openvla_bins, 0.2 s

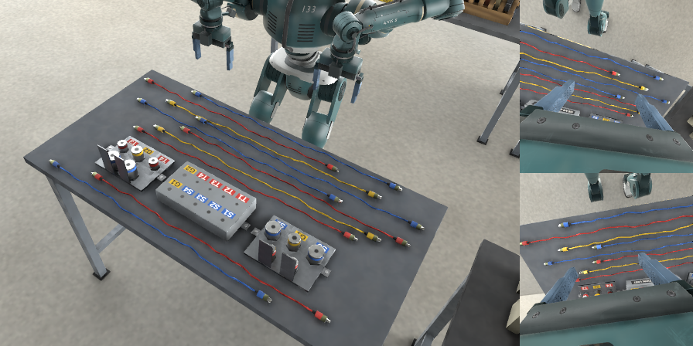R -149 -364 1404, -3 67 74, 87 38 -31, 110. L 221 -240 1284, -3 67 74, 87 38 -30, 110. Base. Camera 1069, 3 -67 -74

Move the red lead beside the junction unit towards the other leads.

128 128 128 128 128 128 255 128 128 128 128 128 128 255 170 150 123
